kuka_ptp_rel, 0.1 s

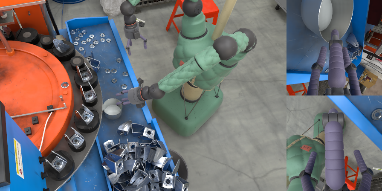R joints 15 6 12 116 0 43 -60, 420 -246 844, 5 33 -94, 70 -68 -21, 102. L joints -10 48 11 82 58 21 14, 685 -84 793, 38 -64 -67, 72 -25 65, 40. Torso joints 68. Camera 1125 430 1940, -40 -33 -85, -71 70 6

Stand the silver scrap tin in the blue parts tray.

L: PTP_REL {A1 0.48, A2 -2.92, A3 -0.23, A4 2.50, A5 -1.24, A6 0.63, A7 0.95}
L: GRIP(80.1)
